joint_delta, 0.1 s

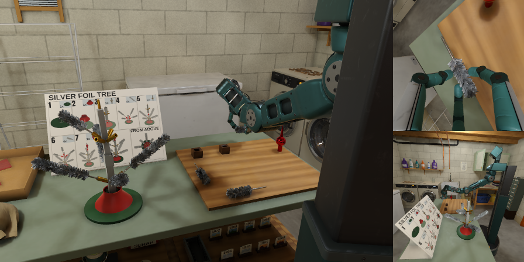R joints -25 54 49 -52 -74 -116, 702 148 87, 26 -19 -95, -74 59 -32, 34, tips 0 -21 151, 27 16 153, -20 11 151. Torso joints 596. Base. Camera -461 260 526, 93 8 -37, 8 -100 1

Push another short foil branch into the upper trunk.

R499498493498504508485t501503499i481488491m508503498 T524 B500500500
